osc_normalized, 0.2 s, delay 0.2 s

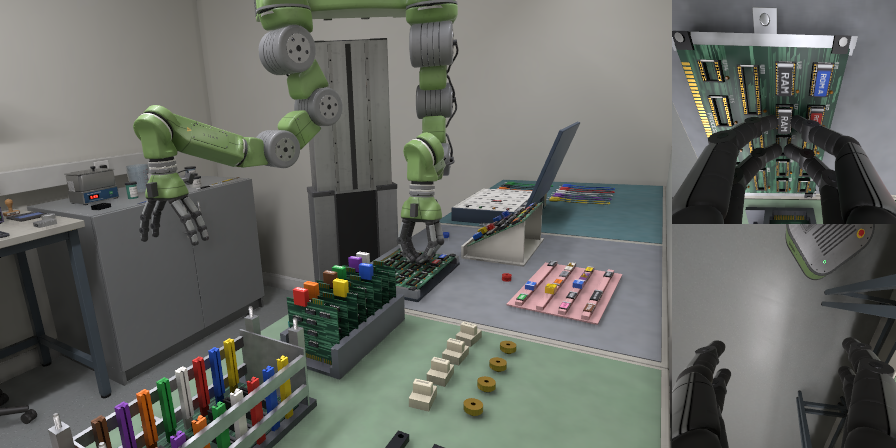R 228 -519 140, 0 0 -100, 57 82 0, 126, tips 18 -74 147, 18 74 147, -18 74 147, -18 -74 147. L 329 52 43, 10 -10 -99, 72 69 0, 12, tips 18 14 147, 18 -14 146, -18 -9 145, -18 8 145. Base. Camera 1348 -353 425, -95 19 -26, 21 98 -6

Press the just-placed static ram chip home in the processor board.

[0.000, 0.000, 0.000, 0.000, 0.000, 0.000, -1.00, 0.000, 0.000, 0.000, 0.000, 0.000, 0.000, 0.000, 0.000, 0.000, 0.000, 0.000, 0.000, 0.000, 0.002, -0.005, 0.000, 0.000, 0.000, 0.76, 0.000, 0.020, 0.000, 0.000, -0.021, 0.001, 0.000, -0.008, -0.001, 0.000, 0.009, 0.004, 0.000, 0.000, 0.000]
